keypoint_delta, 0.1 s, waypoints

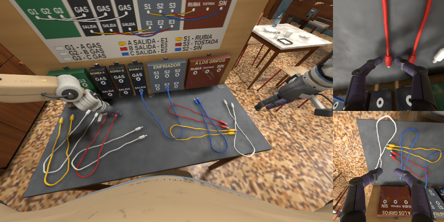R 366 327 252, -3 98 20, -99 0 -17, 27, tips 0 -22 146, 0 22 146. L -305 552 370, 5 94 34, -99 0 14, 27, tips 0 22 146, 0 -21 147. Base. Head 0 54. Camera 568, 0 81 58, 100 0 0

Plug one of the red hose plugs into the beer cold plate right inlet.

R499500501505500500496500497t500500500i500500500 L500501500504500499495500500t500498500i500502500 B500500500 E496496
